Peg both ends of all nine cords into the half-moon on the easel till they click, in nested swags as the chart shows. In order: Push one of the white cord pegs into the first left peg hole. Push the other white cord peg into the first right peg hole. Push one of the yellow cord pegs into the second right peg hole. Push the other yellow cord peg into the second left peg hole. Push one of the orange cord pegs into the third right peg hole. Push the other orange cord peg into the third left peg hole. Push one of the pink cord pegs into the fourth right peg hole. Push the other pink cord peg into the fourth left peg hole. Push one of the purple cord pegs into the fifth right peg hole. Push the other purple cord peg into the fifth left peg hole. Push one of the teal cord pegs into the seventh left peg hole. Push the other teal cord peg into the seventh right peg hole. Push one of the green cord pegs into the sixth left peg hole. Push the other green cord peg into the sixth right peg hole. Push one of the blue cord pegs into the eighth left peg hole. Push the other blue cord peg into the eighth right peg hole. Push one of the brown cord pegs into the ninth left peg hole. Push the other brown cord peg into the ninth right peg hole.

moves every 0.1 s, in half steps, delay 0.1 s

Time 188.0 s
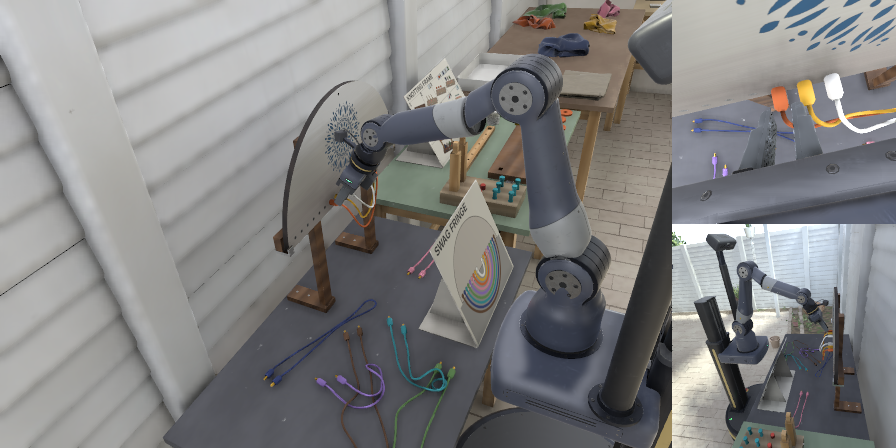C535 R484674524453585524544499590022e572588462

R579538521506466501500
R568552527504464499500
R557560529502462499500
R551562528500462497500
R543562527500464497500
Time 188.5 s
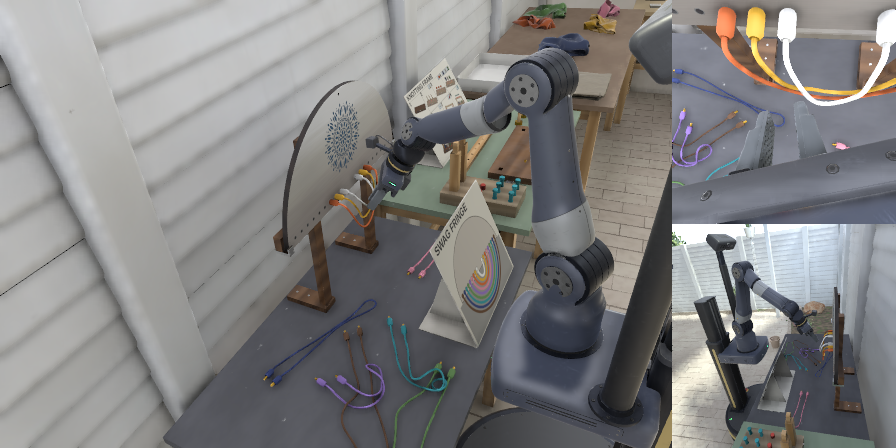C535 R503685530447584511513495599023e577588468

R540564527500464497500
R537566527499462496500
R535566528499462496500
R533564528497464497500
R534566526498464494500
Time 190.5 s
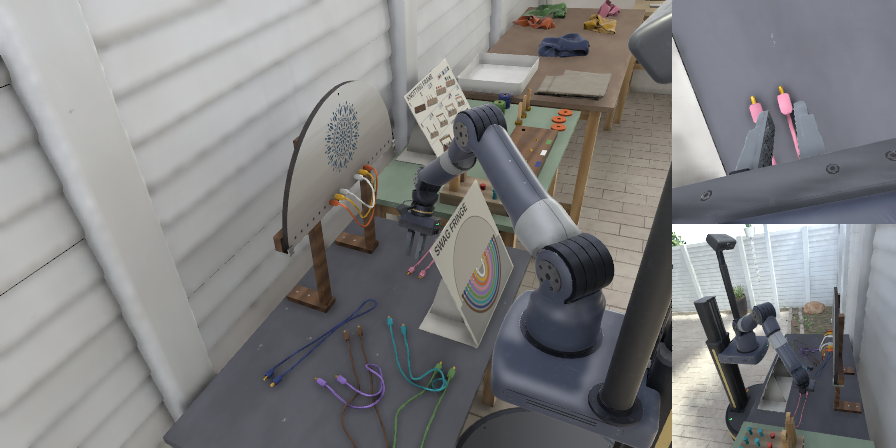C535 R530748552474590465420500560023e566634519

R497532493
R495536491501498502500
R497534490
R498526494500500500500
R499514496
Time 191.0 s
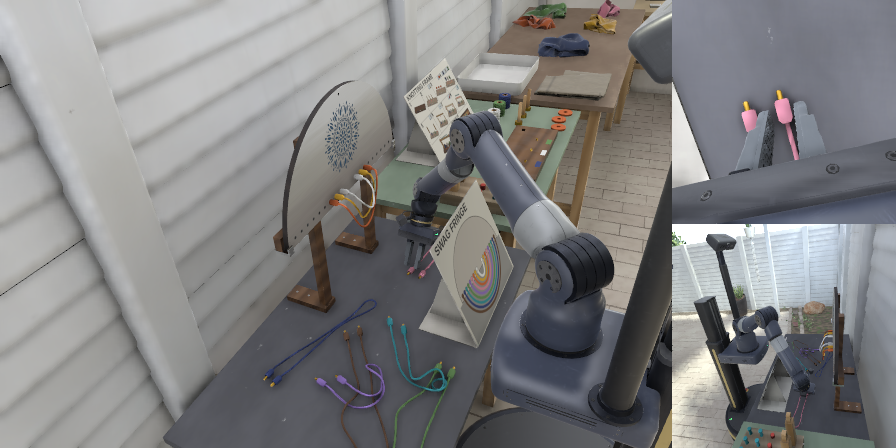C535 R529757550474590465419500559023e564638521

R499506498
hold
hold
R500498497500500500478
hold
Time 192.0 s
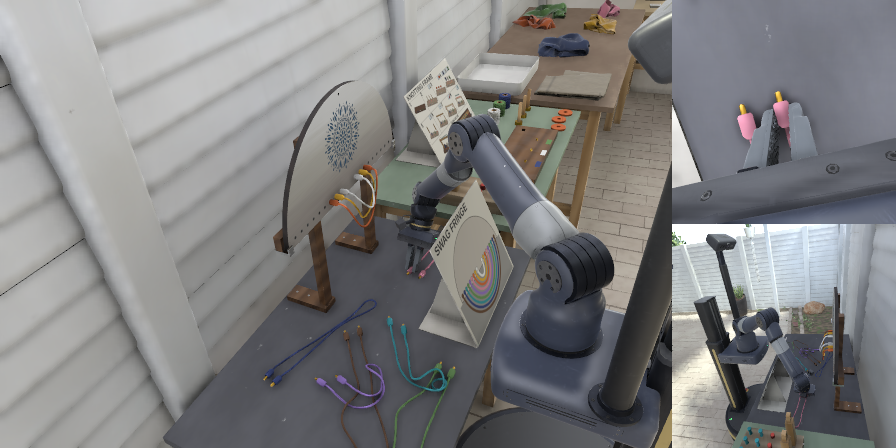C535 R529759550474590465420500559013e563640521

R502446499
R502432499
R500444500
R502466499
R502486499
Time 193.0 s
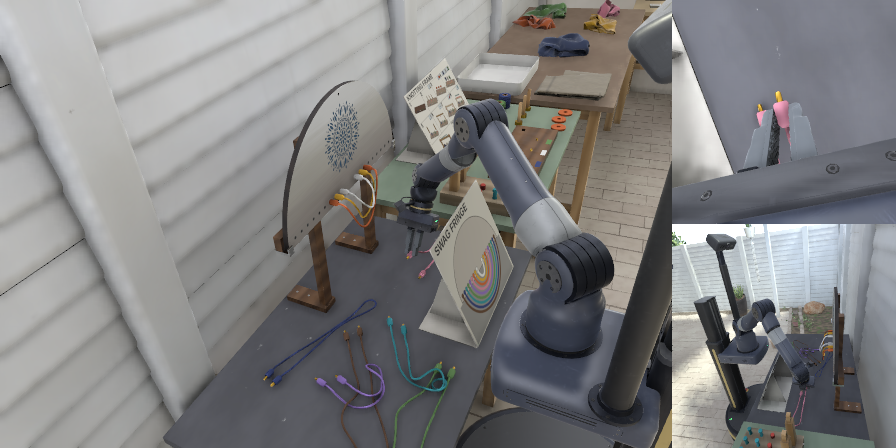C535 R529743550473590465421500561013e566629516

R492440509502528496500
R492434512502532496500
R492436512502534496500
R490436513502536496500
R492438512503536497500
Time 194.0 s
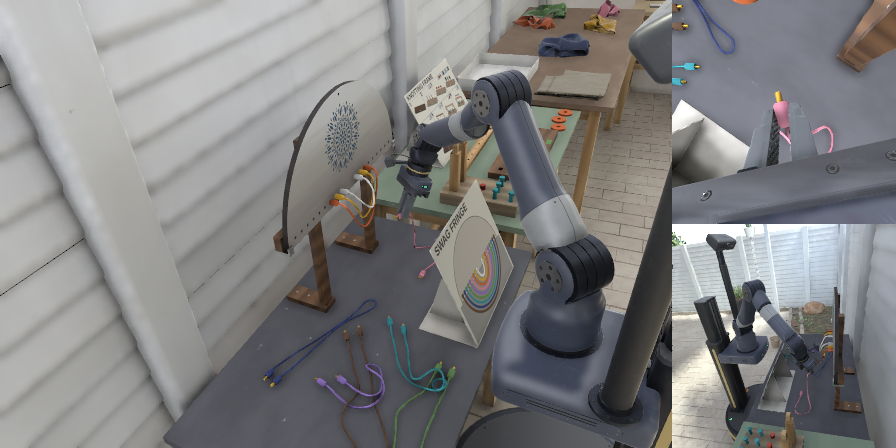C535 R524711557464593488470501595013e571607500

R493442513503536500500
R493442513503536500500
R493442513503534503500
R492440512503534503500
R492438512503536503500
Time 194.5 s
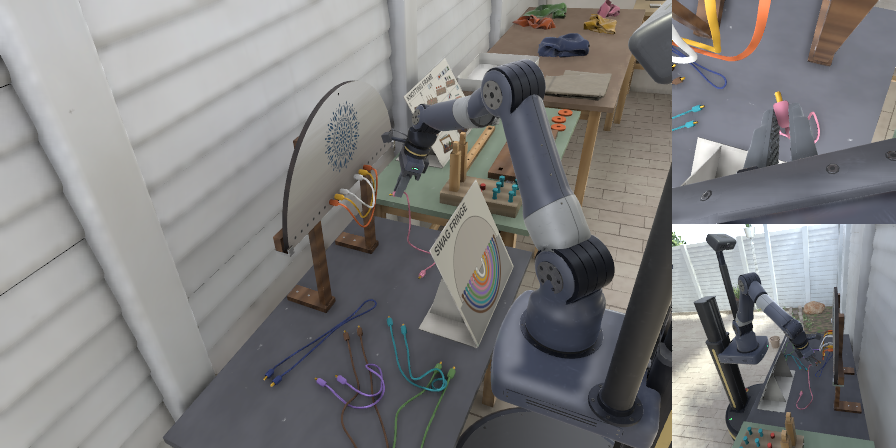C535 R522695561462592503504498600013e574600491

R490436513501536504500
R487438518501536504500
R476448524501534504500
R464462526501530504500
R465484523500524503500
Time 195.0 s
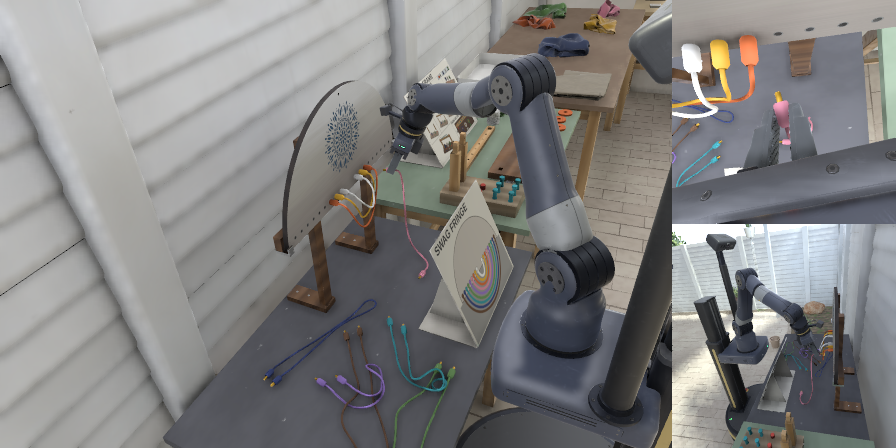C535 R518679565462591517537498593013e575596484

R473500517500516503500
R483504511500510503500
R492502506
R497500503501502502500
hold
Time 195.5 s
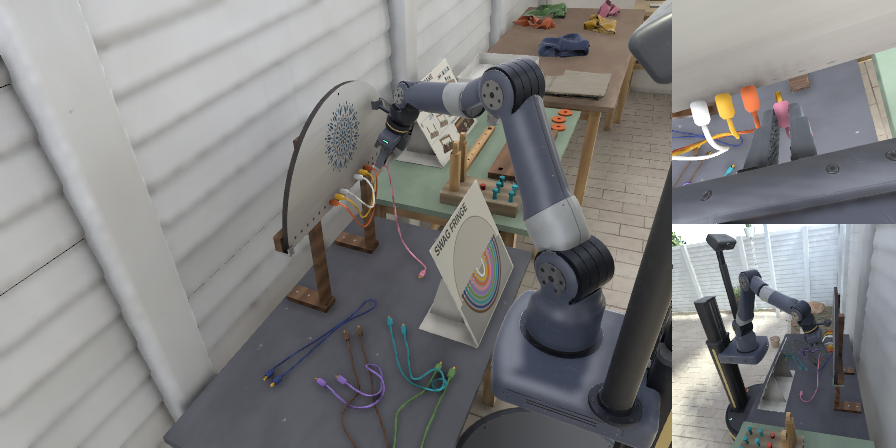C535 R511677570463590522550500587013e571598487

hold
hold
hold
hold
hold
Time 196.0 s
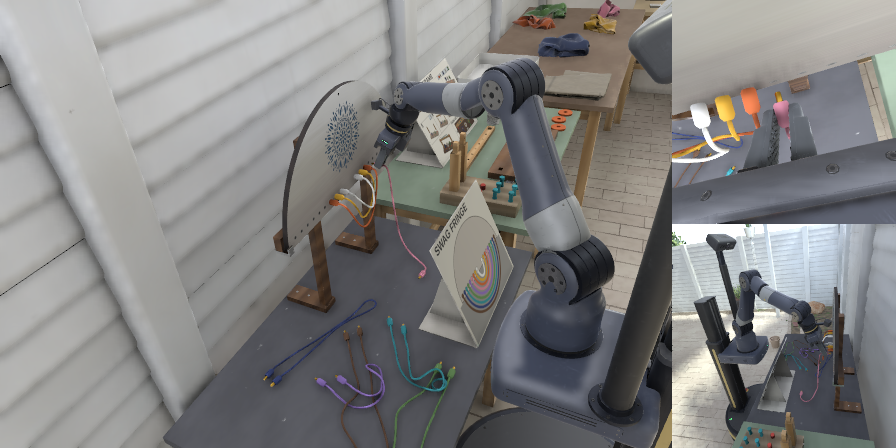C535 R511678570462590522550500587013e571598487

R498498501
R494498502
R493498503
R493498503
R493498503
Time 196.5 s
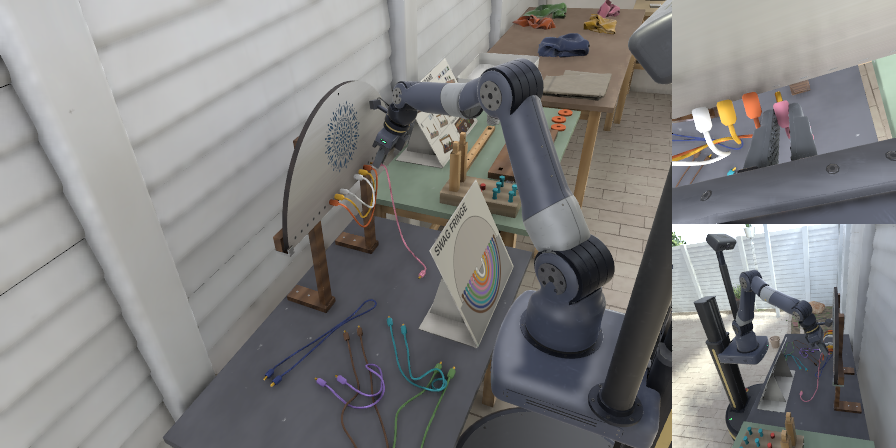C535 R509677571462590522550499587013e571598487

R494498502
R496500501
R497498503
R494498502
R493498503
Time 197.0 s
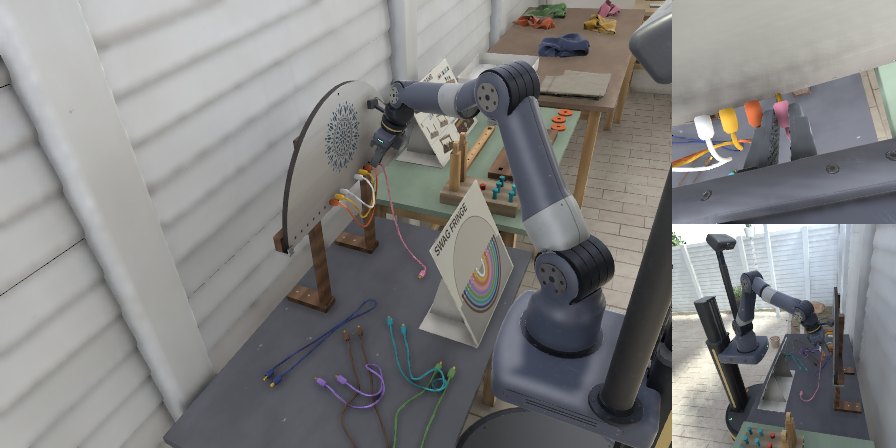C535 R508677572462590522550500587013e570599488

R491498505
R489498506
R488498507
R486498508
R486498508
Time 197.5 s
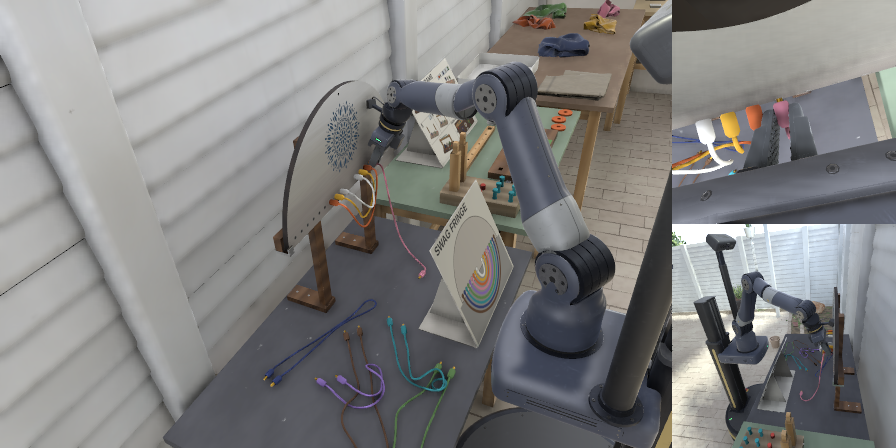C535 R507677572463590521550500587013e569601489

R486498508
hold
hold
R489498506
R493498503
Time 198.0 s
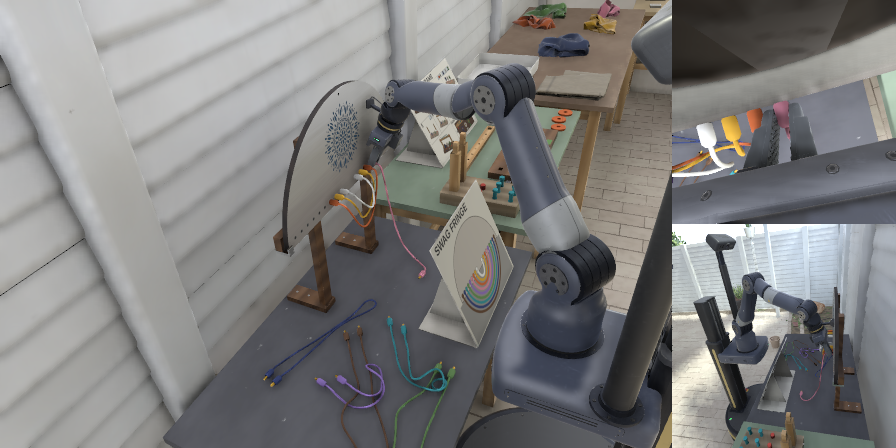C535 R506677573464591521550500587013e568601490

R498498501
R502498499
R502498499
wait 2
R502498499
R502498499500500500510
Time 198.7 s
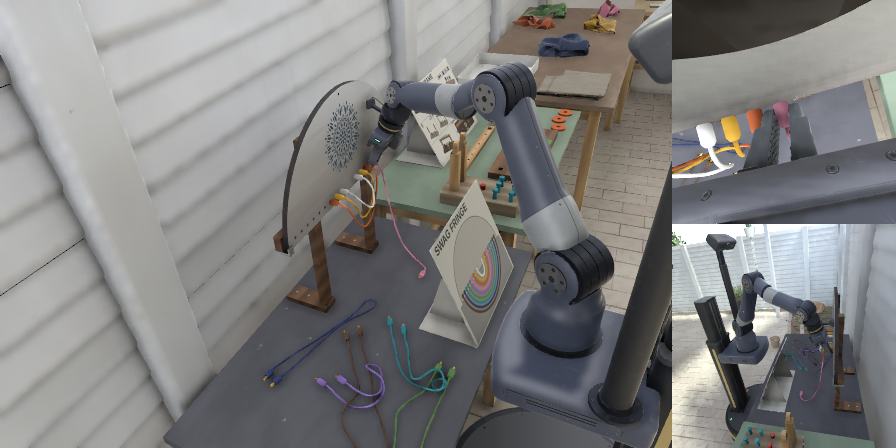C535 R506677573462590522550499587013e569600489

R502498499500500500506
hold
hold
R503498497
R507494497
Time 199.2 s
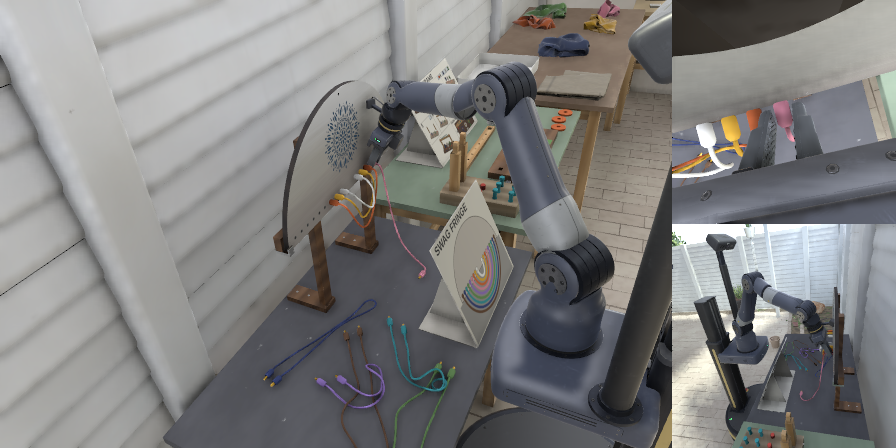C535 R506677573462590522550499587019e569600489

R511486494500498500500
R521480488501492502500
R533478481503482503513
R547494475504474502500
R557516472504468502500
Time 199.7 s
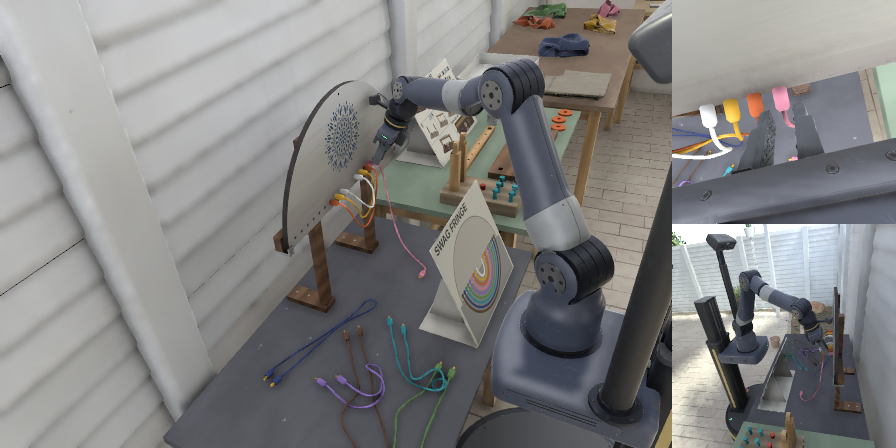C535 R511674570460589520544499590025e572597486

R554534472503464503500
R547542475501464504500
R541548477498462504500
R537548478497462503500
R531550481496464501500
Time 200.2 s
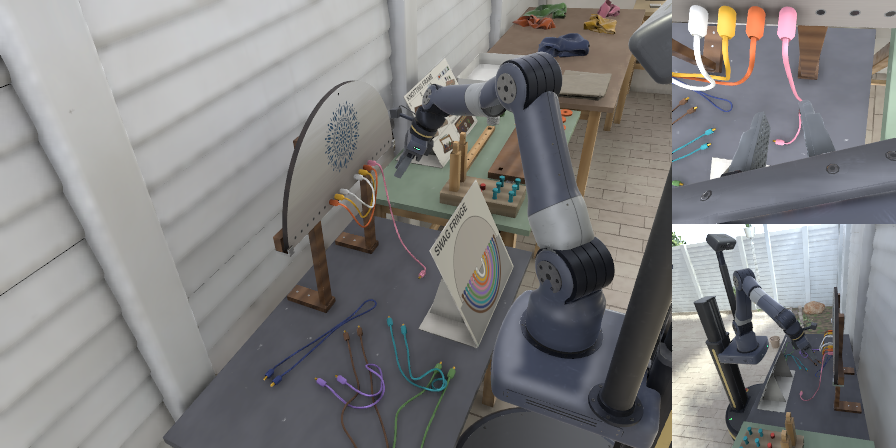C535 R524683563452588508512498599032e579596487

R526550482496464501500
R522552482496464501500
R517552483496464501500
R515552483493464501500
R512552483493466501500
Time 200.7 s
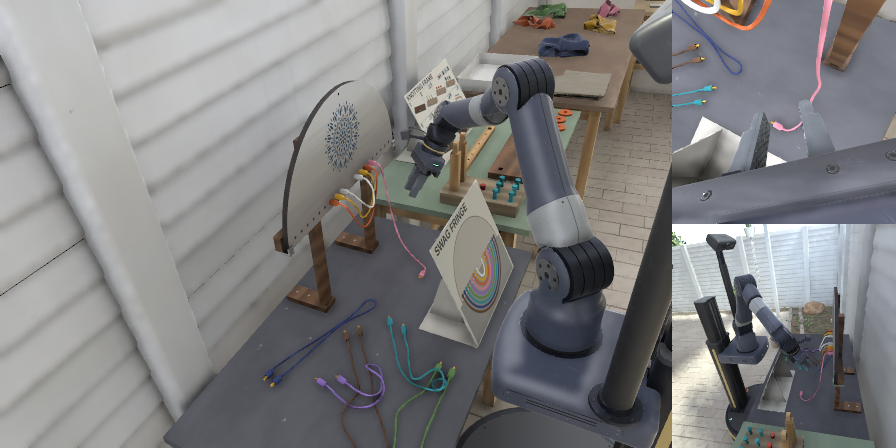C535 R531697559452587488478502598032e579602496

R510554484494466502500
R512554486496464501500
R512554486496464501500
R512556486496464501500
R512558486498464501500
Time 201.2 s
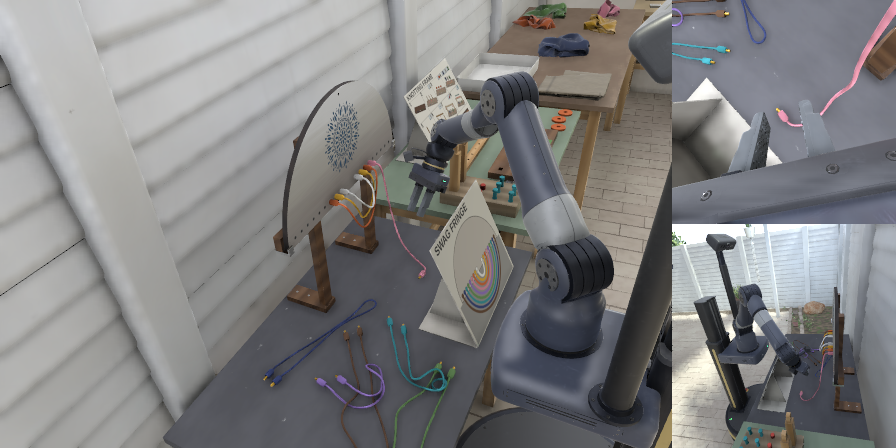C535 R533712554459585468447506584032e576613507

R510560487498464501500
R510562487500466503500
R510564487503466503500
R510566487504464502500
R510568487505464503500
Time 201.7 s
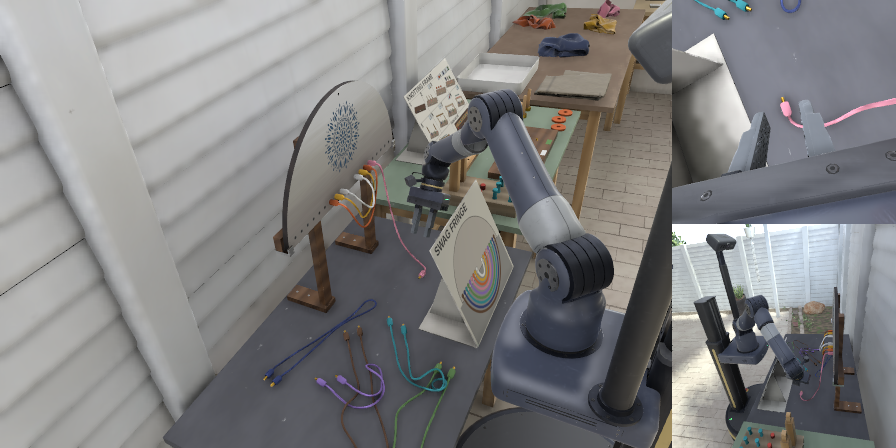C535 R536730551471584455421506562032e572625516

R507564487505470503500
R504554489507476502500
R501542492507482502500
R501528492504488502500
R501514494503494500500
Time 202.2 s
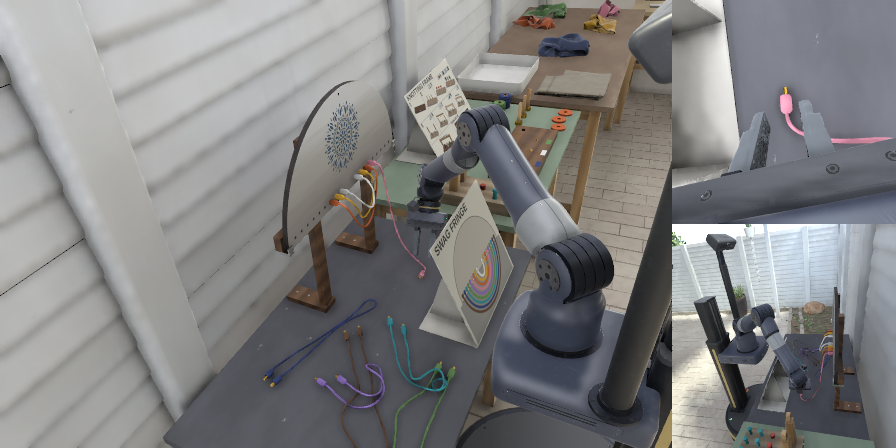C535 R537746548481586453408501539032e568635520

hold
hold
hold
R499510496503504500495
R498522491506506498500
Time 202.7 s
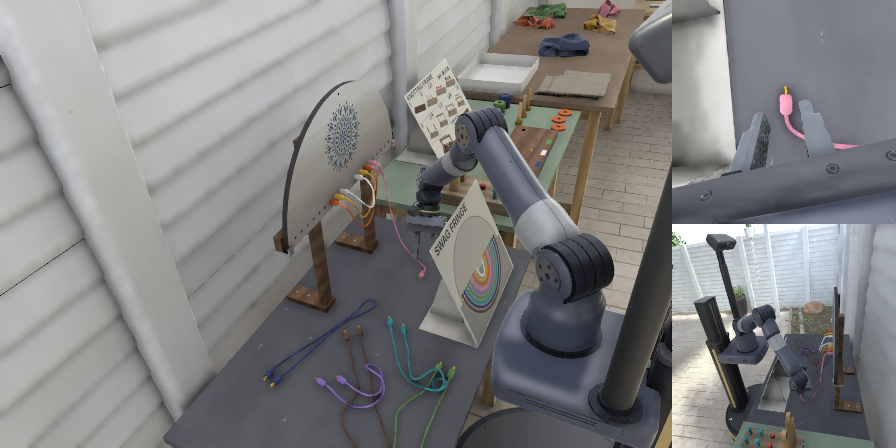C535 R537749548482587454407500537029e567635520

R498532488507508497500
R497538490509508498500
R497534490
R498526491503502500500
R501516494
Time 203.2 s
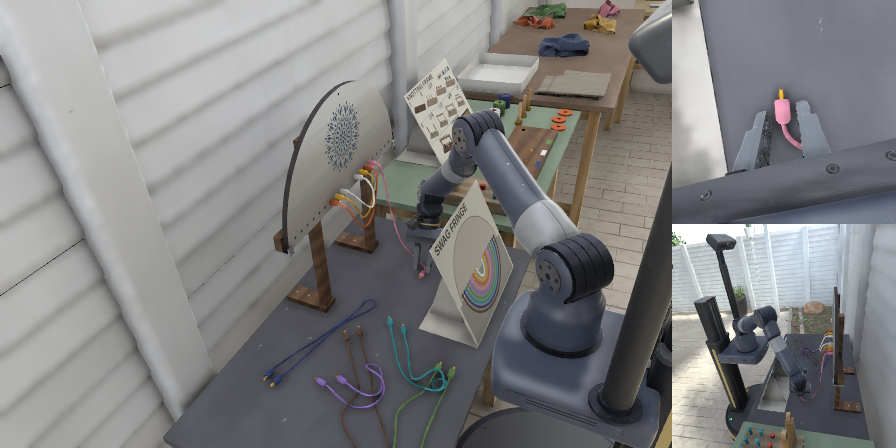C535 R536757545481589459409500542027e565637521

R500506497
hold
hold
R502500499500500500473
hold
hold
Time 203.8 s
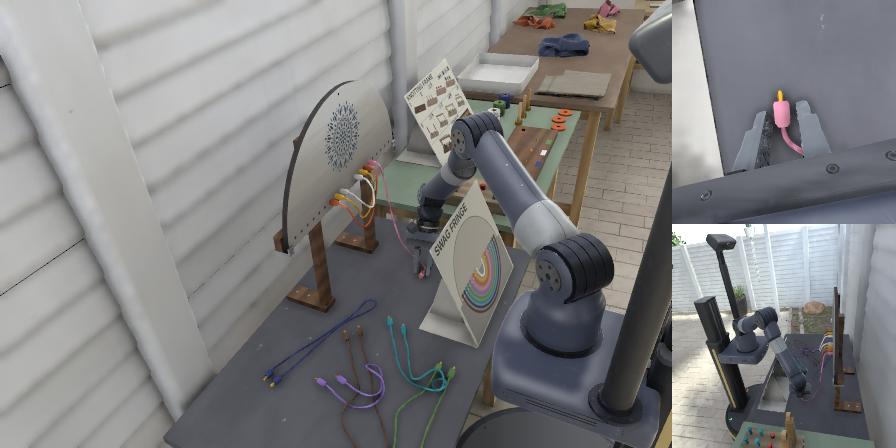C535 R536759545481589460409500542023e565638521

hold
hold
hold
R502496499
R502484499
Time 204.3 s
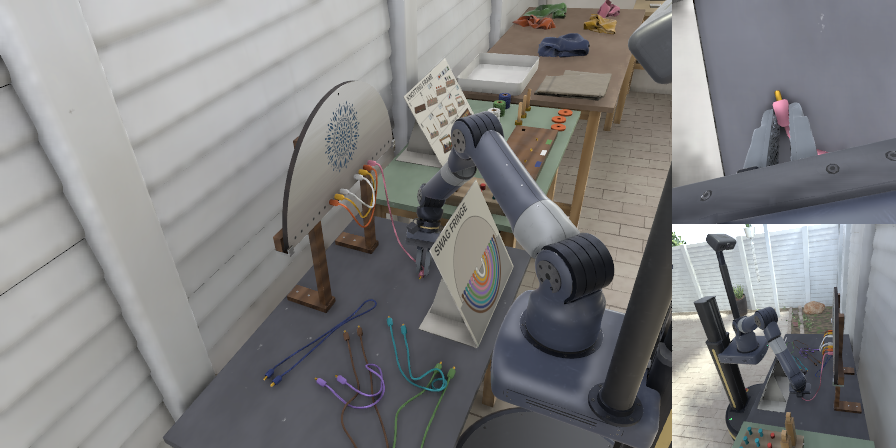C535 R536759545481589460409500542013e565639521

R500466497
R499444498
R500432500
R502446499
R502466499
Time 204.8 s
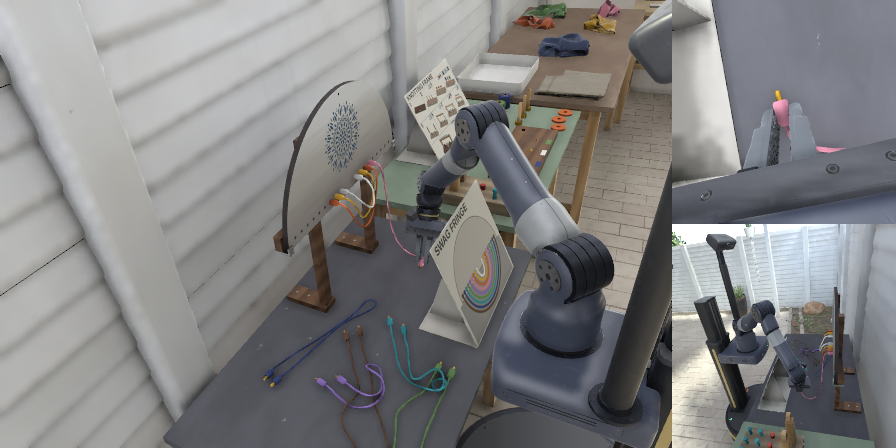C535 R536747545481590460409499542013e566631518

hold
R502494499
hold
hold
hold
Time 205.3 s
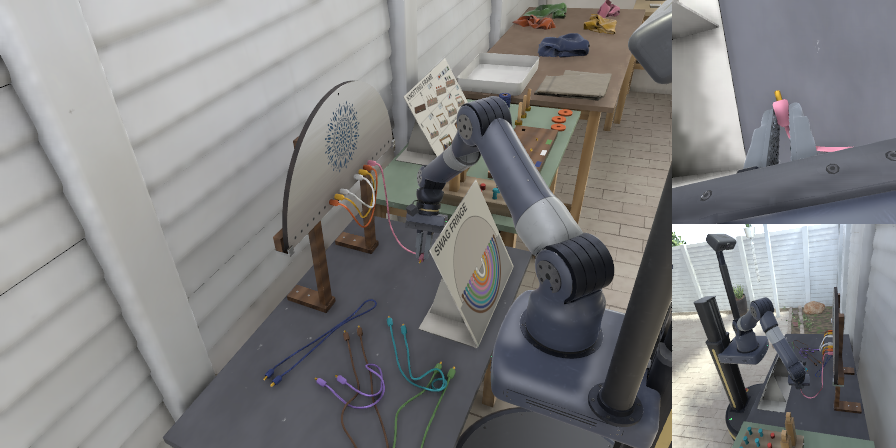C535 R536744545481589460409500542013e567628516

hold
hold
hold
hold
hold
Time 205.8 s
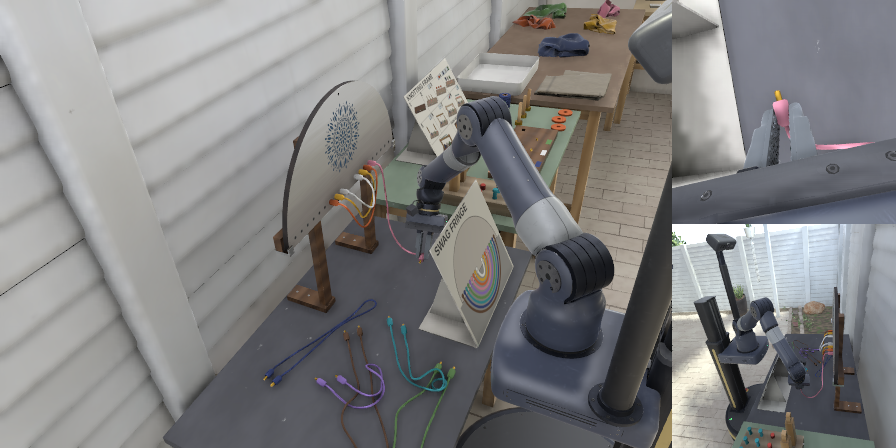C535 R536744545481589460409500542013e567628516

hold
hold
hold
R491486492502506499500
R480470485503514495500
R471456477505522493500
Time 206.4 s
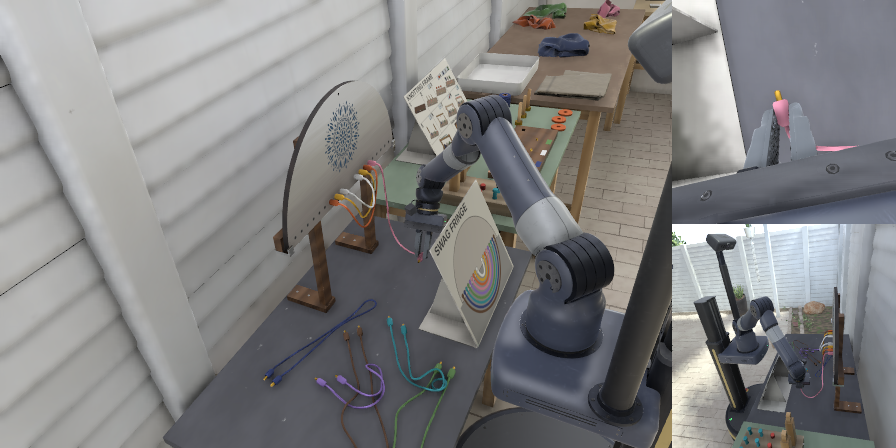C535 R535742544480590461411500545013e567627515

R466448474505528493500
R462440472505534493500
R461440470506536495500
R462442472506536495500
R462444472505538496500
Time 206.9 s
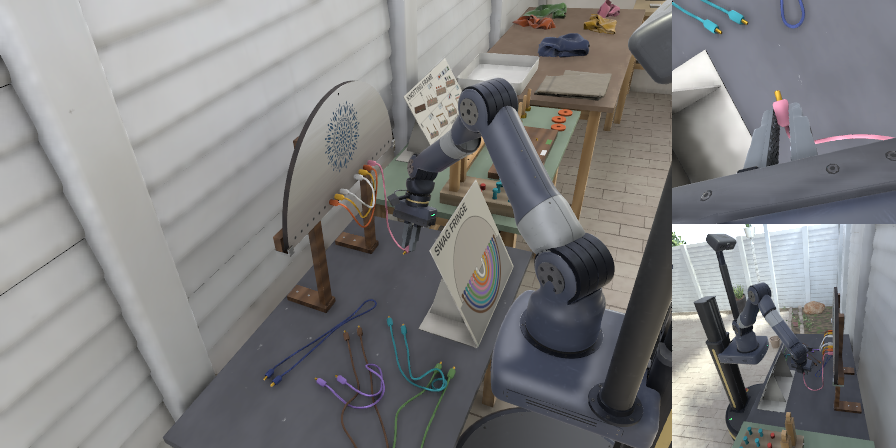C535 R525727537476593472428502569013e565613503

R463444473505538496500
R466446474505536496500
R466446474503536497500
R466448476503538500500
R466448476503538500500
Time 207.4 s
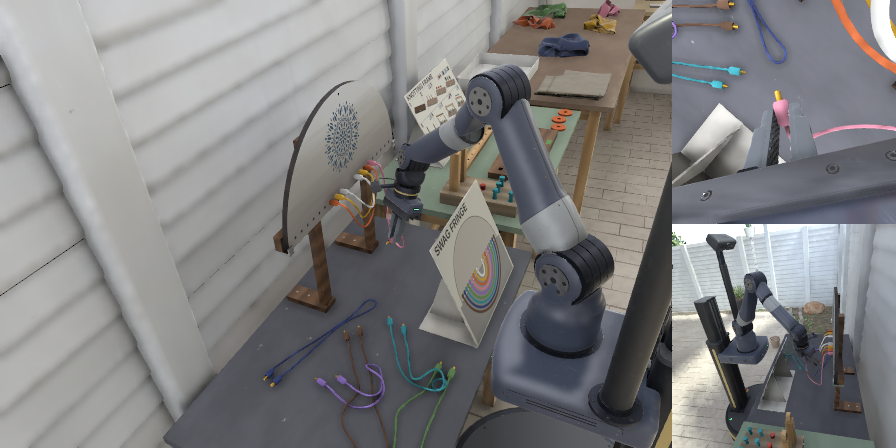C535 R514712530472595485457501590013e566601488

R467448475503538500500
R467448475503538503500
R466448476503536503500
R466446476503536503500
R466446476501538504500
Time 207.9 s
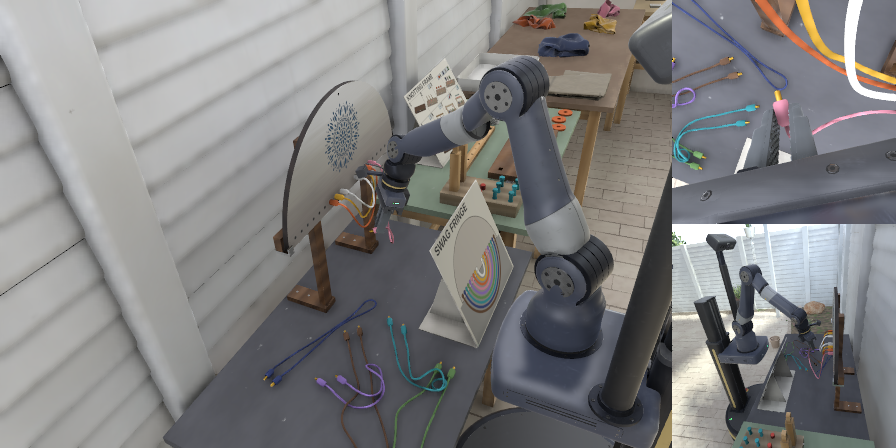C535 R504698523467594499492498600013e569593474

R466444476502538506500
R464444475501536507500
R462444474501536507500
R456444477502536509500
R446452484500536510500
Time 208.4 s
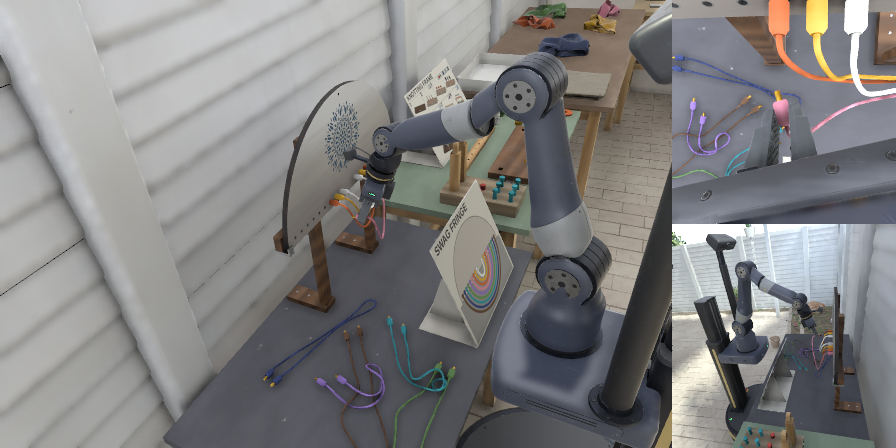C535 R494683517464592513527497596013e572588463

R441464494500532510500
R453484505501524507500
R468498511499516506500
R482504512498508504500
R489504509500504503500
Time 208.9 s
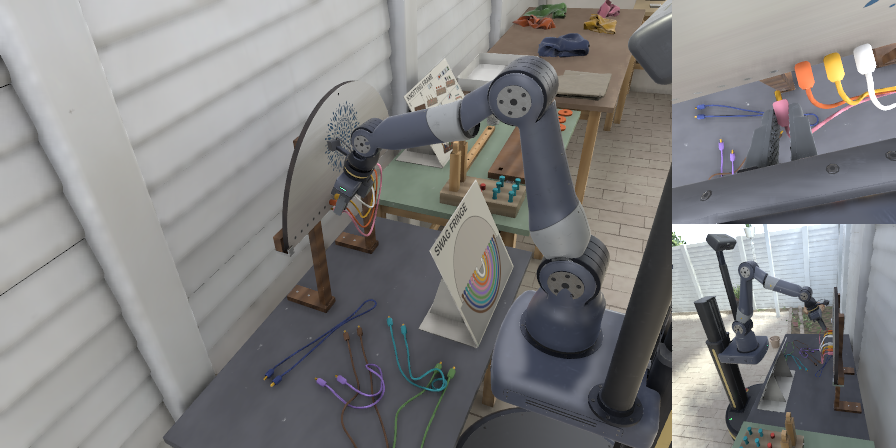C535 R481677517462590521548500588013e569589461

hold
R500500500500502500500
hold
hold
hold
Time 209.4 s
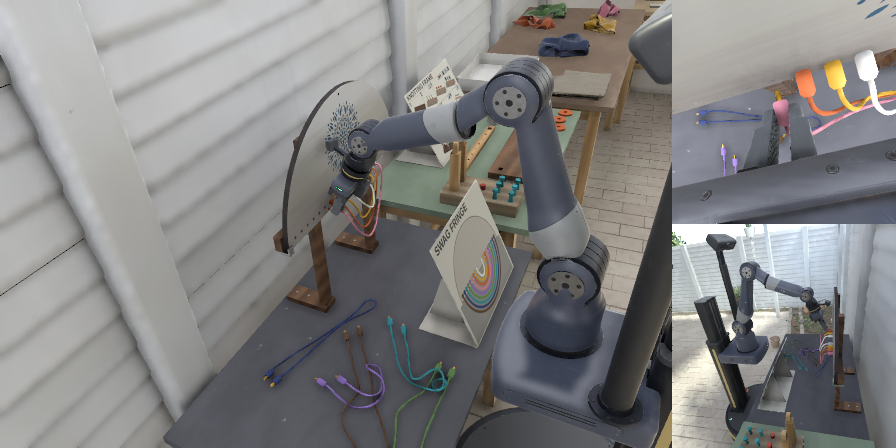C535 R480678517462590522550500587013e567590462

hold
hold
hold
R497498503
R494498505
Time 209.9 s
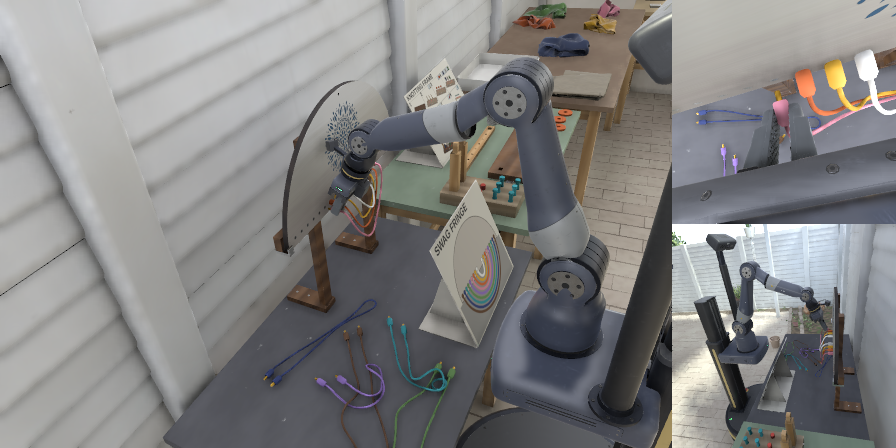C535 R480678517462590522550500587013e567590462

R494498505
R494498505
R495498504
R495498504
R495498504
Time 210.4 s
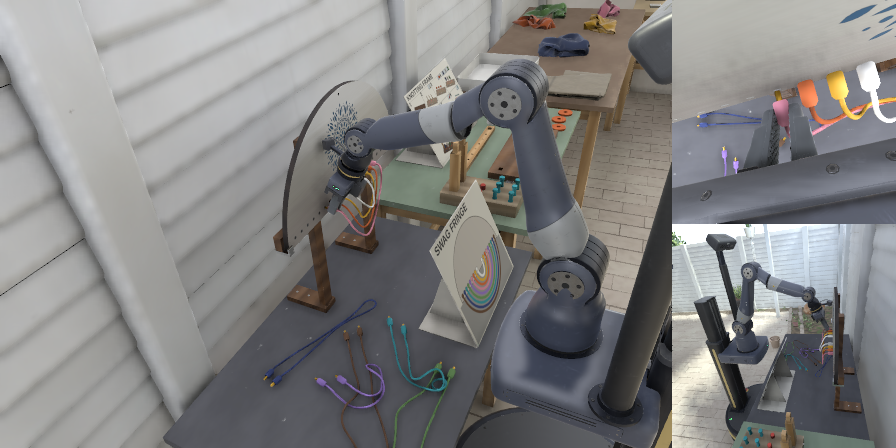C535 R478677519462590522550500587013e565591463

R495498504
R495498504
R494498505
R491498505
R489498506
